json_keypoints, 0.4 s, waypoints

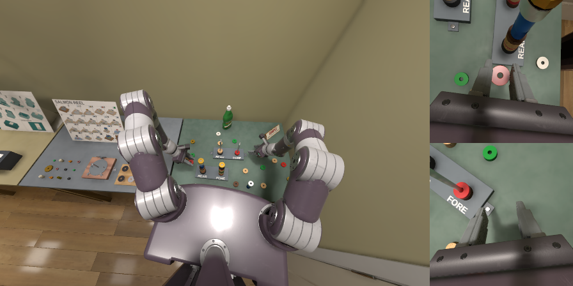R 505 -154 66, 36 46 -82, 79 -61 1, 50. L 332 220 103, 0 -55 -83, -100 0 0, 31. Base. Camera 11 13 910, 51 10 -86, 18 -98 0
{"right": {"points": [462.7, -208.8, 164.1, 477.7, -132.7, 66.1, 533.2, -175.3, 66.5]}, "left": {"points": [331.6, 286.3, 202.6, 306.5, 219.7, 102.7, 357.5, 220.0, 102.7]}, "base": [0.0, 0.0, 0.000]}

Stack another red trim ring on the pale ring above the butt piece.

{"right": {"points": [523.9, -315.1, 162.1, 556.9, -245.9, 63.4, 600.0, -300.9, 64.0]}, "left": {"points": [422.4, 192.9, 277.9, 399.2, 129.5, 175.8, 447.3, 129.7, 176.1]}, "base": [-0.1, 0.0, 0.000]}
